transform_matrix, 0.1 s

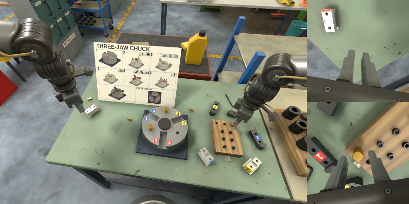R 475 -374 74, 0 0 -100, -78 62 0, 38. L 480 285 171, 0 0 -100, -85 -52 0, 14. Base. Camera 126 0 652, 62 0 -78, -1 -100 0
right matrix: -0.622 -0.783 -0.003 0.475 -0.783 0.622 0.001 -0.374 0.001 0.003 -1.000 0.074; gripper: 0.038
left matrix: 0.520 -0.854 0.002 0.480 -0.854 -0.520 -0.004 0.285 0.005 0.000 -1.000 0.171; gripper: 0.014
base: 0.000 0.000 0.000

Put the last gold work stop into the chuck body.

right matrix: -0.623 -0.783 -0.002 0.475 -0.783 0.623 0.002 -0.374 0.000 0.003 -1.000 0.058
left matrix: 0.520 -0.854 0.002 0.480 -0.854 -0.520 -0.004 0.286 0.005 0.001 -1.000 0.171
